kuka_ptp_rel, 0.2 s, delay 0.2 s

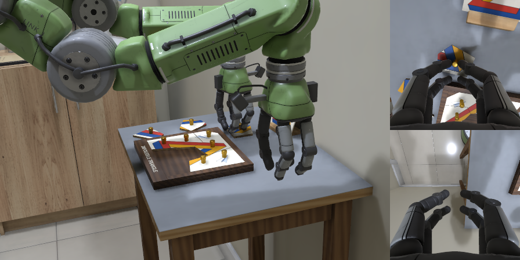R joints 14 -2 38 72 127 139 21, 492 -302 105, 0 0 -100, -2 100 0, 20, tips 19 -18 147, 18 18 146, -18 17 146, -18 -17 146. L joints -12 10 38 39 147 105 -100, 552 99 23, 0 0 -100, 21 -98 0, 11, tips 18 13 147, 18 -14 147, -18 -13 146, -18 13 146. Torso joints 793. Base. Camera 171 -955 462, 24 90 -37, 96 -28 -6

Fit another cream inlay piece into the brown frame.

R: GRIP(19.9)
L: PTP_REL {A1 -0.04, A2 -0.65, A3 1.05, A4 0.41, A5 -0.54, A6 1.13, A7 -0.50}
L: GRIP(0.0)
L: SET_thumb({thumb_x 0.0, thumb_y 0.6, thumb_z 0.4})
L: SET_index({index_x 0.0, index_y -0.2, index_z 0.4})
L: SET_middle({middle_x 0.0, middle_y -1.4, middle_z 1.4})
L: SET_ring({ring_x 0.0, ring_y 0.7, ring_z 1.4})
